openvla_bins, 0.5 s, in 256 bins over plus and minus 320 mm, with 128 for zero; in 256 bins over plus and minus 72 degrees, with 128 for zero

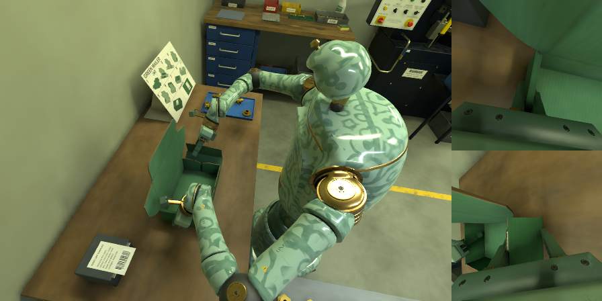R -130 -1 965, -49 82 30, -5 -37 93, 58. L -179 250 811, -48 53 70, 18 -72 67, 9. Base. Camera 1609, 7 -67 -74

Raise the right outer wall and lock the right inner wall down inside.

125 141 117 133 127 132 134 128 128 128 128 128 128 9 128 128 128
